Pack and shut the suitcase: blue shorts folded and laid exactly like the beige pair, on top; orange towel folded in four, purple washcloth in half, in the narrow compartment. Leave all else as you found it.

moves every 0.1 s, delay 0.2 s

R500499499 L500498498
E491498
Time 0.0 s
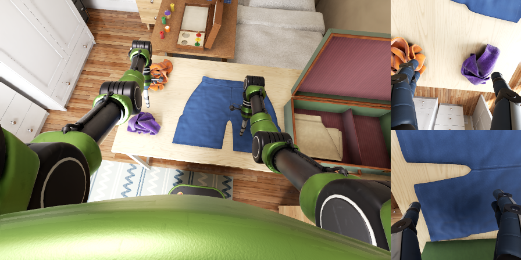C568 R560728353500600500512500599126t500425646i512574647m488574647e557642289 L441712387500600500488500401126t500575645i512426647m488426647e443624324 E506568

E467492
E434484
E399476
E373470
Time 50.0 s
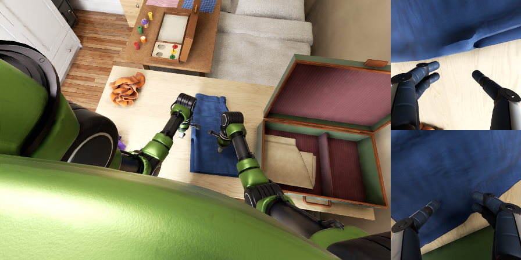C569 R535739324508598519537479590058t500462646i512537647m488537647e549653249 L486739345507598519462520410058t500539645i512463647m488463647e454656275 E522569

B514444548
B512451541
B509461533
B506473523
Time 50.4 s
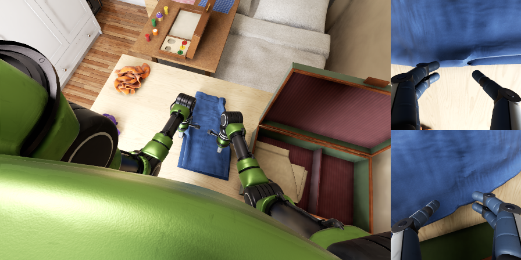C569 R534739324508598519537479590058t500462646i512537647m488537647e549653249 L486739345507598519462520410058t500539645i512463647m488463647e454656275 E522569

B503486512
hold
hold
hold
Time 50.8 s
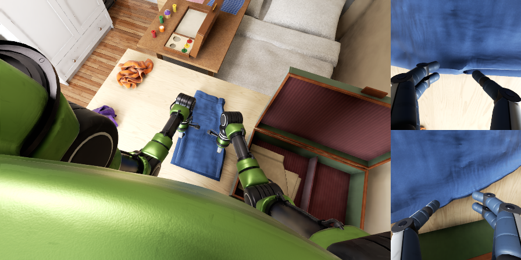C569 R533740324508598519537479590058t500462646i512537647m488537647e547653249 L485739345507598519462520410058t500539645i512463647m488463647e452656275 E522569

hold
hold
L503499499
hold
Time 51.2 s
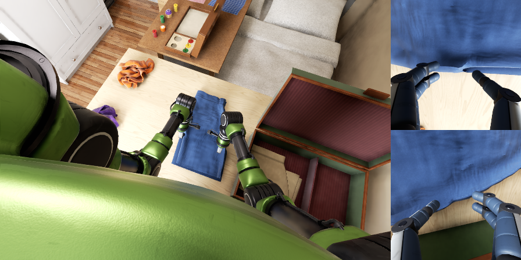C569 R535739324508598519537479591058t500462646i512537647m488537647e551653248 L487739344508598519463520410058t500539645i512463647m488463647e456656274 E522569

hold
hold
hold
E490500
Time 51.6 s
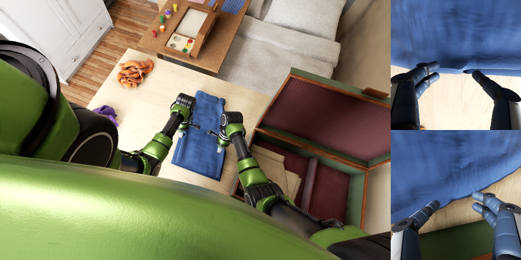C569 R534739324508598519537479590058t500462646i512537647m488537647e549653249 L486739344507598519462520410058t500539645i512463647m488463647e454656275 E522569

E465500
E432500
E406500
E398500
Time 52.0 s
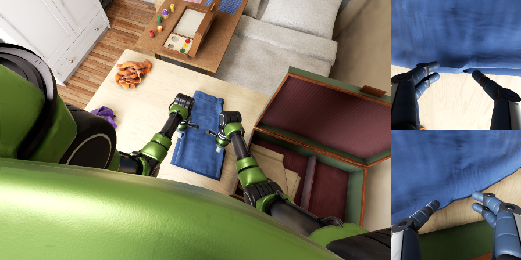C569 R531739325508598519534479592058t500462646i512537647m488537647e549653250 L482739344507598519466520408058t500539645i512463647m488463647e453656273 E520569

E412500
E443500
hold
hold
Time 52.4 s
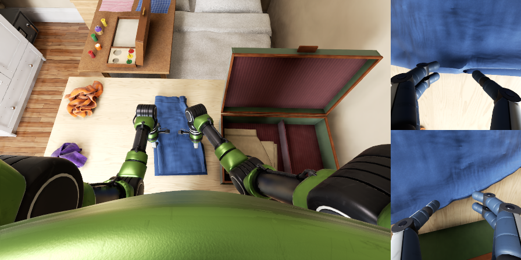C569 R495739331500598521497479598058t500462646i512537647m488537647e540653269 L443739330499598520503520402058t500539645i512463647m488463647e442656253 E498569

hold
hold
hold
hold
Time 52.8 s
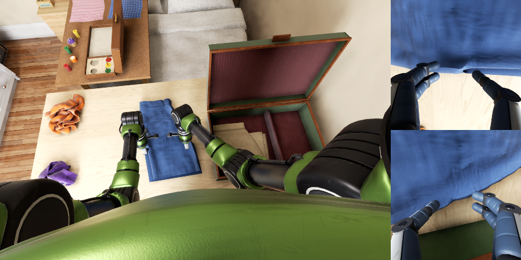C569 R486739331498598521487479597058t500462646i512537647m488537647e536653273 L434739324497598520512520403058t500539645i512463647m488463647e441656248 E492569

R501500499 L501500499
R501504499e499505501 L501504499e500505501
R501511499e499511501 L501510499e500511501
R500515499e499516501 L500515499e500516501
R500512500e499514501 L500512500e500514501
hold
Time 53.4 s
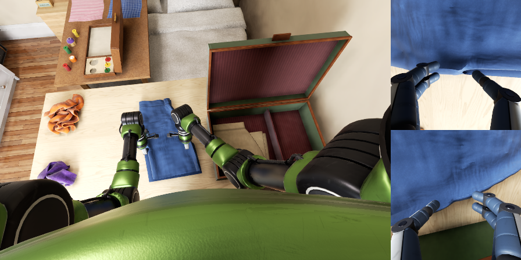C569 R486740331498598520487479597058t500462646i512537647m488537647e536652273 L434739324497598520512520403058t500539645i512463647m488463647e441655248 E492569

hold
hold
hold
R500500500499500500500 L501500500499500500500
R498500501497500500500 L502500501497500500500
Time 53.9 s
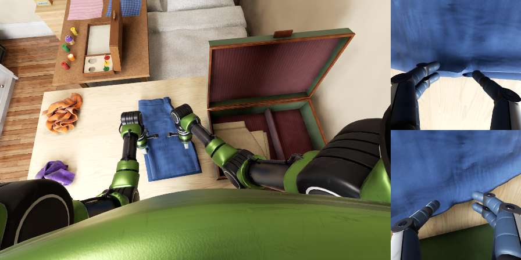C569 R486739331498598521487479597058t500462646i512537647m488537647e536653273 L434739324497598520512520403058t500539645i512463647m488463647e441656248 E492569

R496501503495500500500 L503502503495500499500
R495503503493500499500 L503503504494500499500
R494506505492500499500 L503506505492500498500
R495508504490500499500 L503509505490500499500
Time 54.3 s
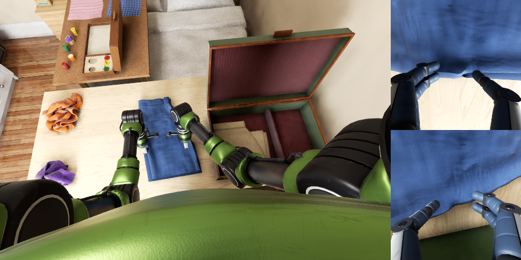C569 R485740331498598518487482598058t500462646i512537647m488537647e535652275 L434739325497598517512518402058t500539645i512463647m488463647e441655250 E492569

R496511504490500499500 L503512504490500499500
R498513502491500499500 L502514502492500499500
R499514500 L501514500495499499500
R500513499 L501513499
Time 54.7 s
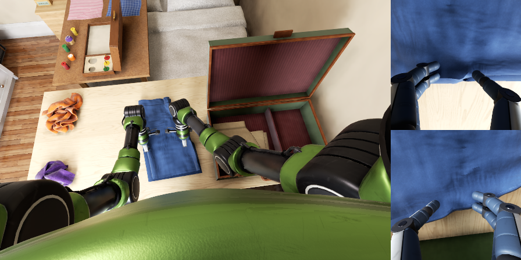C569 R483743333499600506487494599058t500462646i512537647m488537647e529649283 L435743326499600506513506401058t500539645i512463647m488463647e440654259 E492569

R500511498 L501511499
R501508499 L501508499500500500500
R501505499 L501505499
hold
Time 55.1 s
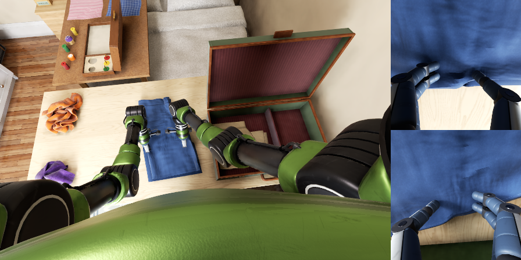C569 R483747332499600502487497599058t500462646i512537647m488537647e525645289 L435747326500600503514503401058t500538645i512463647m488463647e440653265 E492569

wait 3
R501500499 L500500499
R501501499 L500501499
R501502499 L500502499
R501502499 L500502500
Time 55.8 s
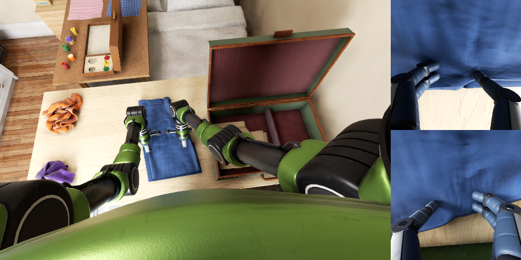C569 R483748333499600503487497599058t500461646i512537647m488537647e524644291 L435748326500600502513502401059t500539645i512463647m488463647e439652266 E492569

L500502500
Rt500499500 Lm500499499
Ri500501500
Li500499500
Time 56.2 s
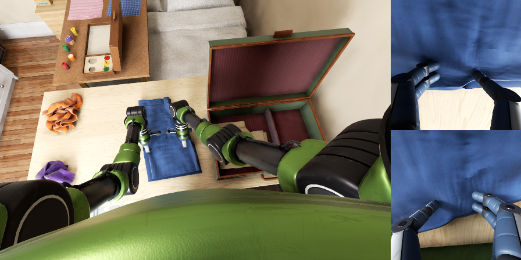C569 R483749333499600503487497599058t500461646i512537647m488537647e523644292 L435749327500600502513502401059t500539645i512463647m488463647e439652267 E492569

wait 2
Rt500505500i500495500m500495500 Lt500495501i500505500m500504501
Lt500495500
Rt500505500i500495500m500495500 Li500505500m500505500
Rt500505500i500495500m500495500 Lt500495500i500505500m500505500
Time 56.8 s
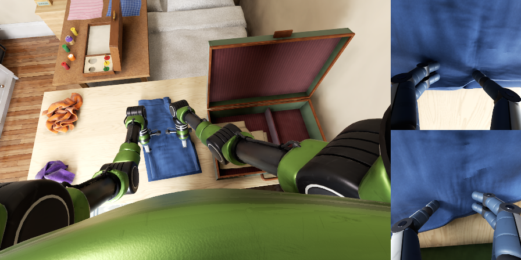C569 R483749333499600502487497599056t500462645i512536647m488536647e523644292 L435749327500600502514502401057t500538646i512464647m488464646e439652267 E492569

Rt500505500i500495500m500495500 Lt500495500i500505500m500505500
Rt500505500i500495500m500495500 Lt500495500i500505500m500505500
Rt500505500i500495500m500495500 Lt500495500i500505500m500505500
Rt500505500i500495500m500495500 Lt500495500i500505500m500505500
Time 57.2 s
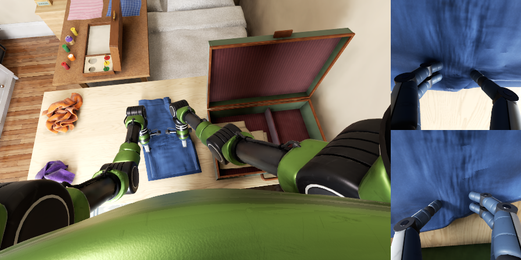C569 R483749333499600502487497599048t500466646i512531647m488532647e523644292 L435749327500600502513502401049t500535646i512469647m488468647e439652267 E492569

Rt500505500i500495500m500494500 Lt500495500i500506500m500505500
Rt500505500i500495500 Lt500495500i500506500m500505500
Rt500505500i500495500m500494500 Lt500495500i500506500m500506500
Rt500506500i500495500m500494500 Lt500495500i500506500m500506500
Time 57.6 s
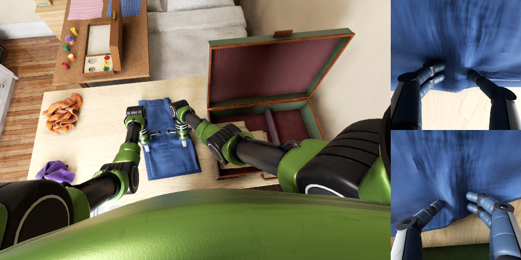C569 R483749333499600502487497599039t500470646i512526647m488527647e523644292 L435749327500600502513502401041t500531646i512474647m488472647e439652267 E492569

Ri500495500m500494500 Lt500495500i500506500m500506500
Rt500506500i500495500m500494500 Lt500495500i500506500m500506500
Rt500506500i500494500m500493500 Lt500495500i500506500m500506500
Rt500506500i500494500m500493500 Lt500494499i500507499m500507499
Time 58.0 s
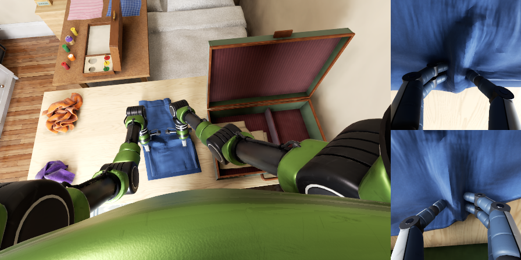C569 R483749333499600503487497599030t500475646i512522647m488523647e523644292 L435749327500600502513502401033t500528646i512479647m488476647e439652267 E492569

Rt500506499i500494499m500493499 Lt500494500i500507499m500507499
Rt500506500i500494500m500493499 Li500507499m500507499
Rt500506500i500494500m500493499 Lt500495500i500506500m500506500
Rt500506500i500495500m500494500 Lt500494500i500505500m500506500
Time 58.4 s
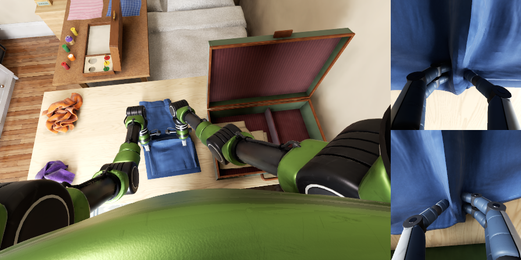C569 R483749333499600503487497599019t500480646i512516647m488517647e523644292 L435749327500600502513503401022t500523646i512485647m488482647e439652267 E492569

Rt500502499i500494499m500494499 Lt500494500i500505500m500506500
Ri500493499m500493499 Lt500494500i500506500m500506500
Rm500492499 Lt500499499i500506499m500507499
Ri500494500 Li500507499m500507499
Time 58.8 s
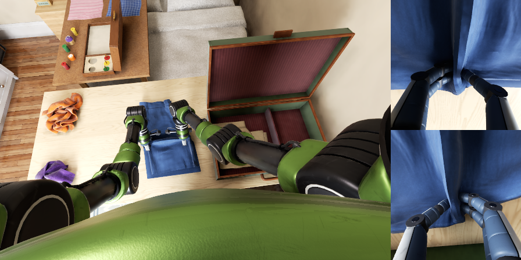C569 R483749333499600503487497599013t500483646i512512647m488514648e523644292 L435749327500600502513502401013t500519646i512490647m488487647e439652267 E492569

Rt500501500i500494500m500493499 Li500507499m500507499
Ri500494500m500498499 Li500507499m500506499
Rt500501500i500493499 Lt500499500m500507499
Rt500507498i500494497m500493497 Lt500499500i500502499m500507499
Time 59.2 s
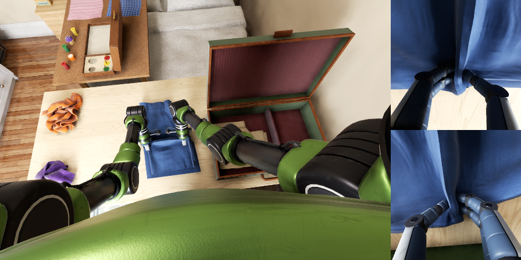C569 R483749333499600503487497599009t500482646i512507648m488509648e523644292 L435749327500600503513503401010t500520645i512494648m488492647e439652267 E492569

Rt500518492i500486492m500484493
Rt500527486i500479488m500477489 Lt500493498i500507497m500506497
Rt500527485i500477487m500477488 Lt500482493i500516493m500513493
Lt500473487i500523488m500520488
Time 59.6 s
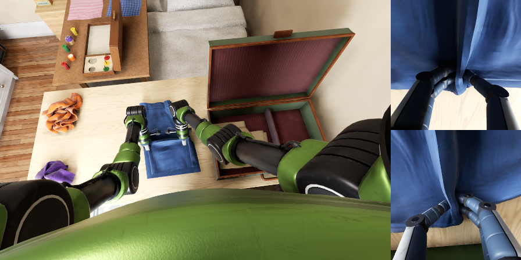C569 R483749333499600503487497599003t500485644i512505647m488506646e523644291 L435749327500600503513503401008t500520646i512495647m488495648e439652267 E492569

Lt500473485i500524486m500521487
Lt500474486m500521488
hold
Lt500475487
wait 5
R501502498
L501502497
hold
hold
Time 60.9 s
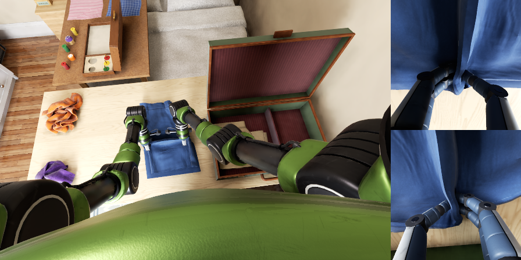C569 R483749333499600503487497599002t500486644i512505646m488505646e523644291 L435749327500600503513503401002t500516644i512497647m488497646e439652267 E492569

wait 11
R501499498 L500499498501500500500
R501496498502500500500 L500496497
R501491498503500500500 L500492497503500500500
R502486497505500500500 L501487497504500501500
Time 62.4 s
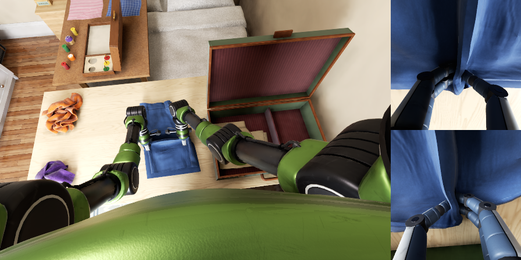C569 R483749333499600503487497599002t500486644i512504646m488505646e523644292 L435749327500600503513503401002t500516644i512497647m488497646e439652266 E492569

R501481498506500501500 L501481497506500501500
R501477498507500501500 L501477498508500502500
R501475499509500501500 L501475498509500502500
R501475499511500501500 L501475498511500502500
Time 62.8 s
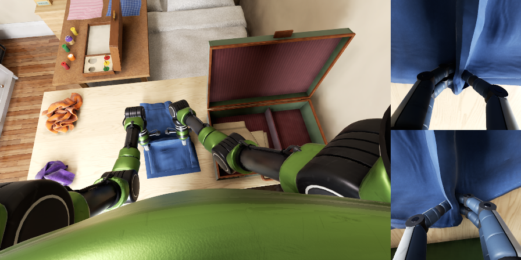C569 R483744333499600508487492599001t500486644i512504646m488505646e528648285 L435744326499600508513508401002t500516644i512497647m488497646e440654260 E492569

R501475499512500502500 L501474499511500502500
R501475499512500502500 L500475499512501502500
R501477499511500502500 L500477500511501501500
R501481498509500501500 L500481499510500501500
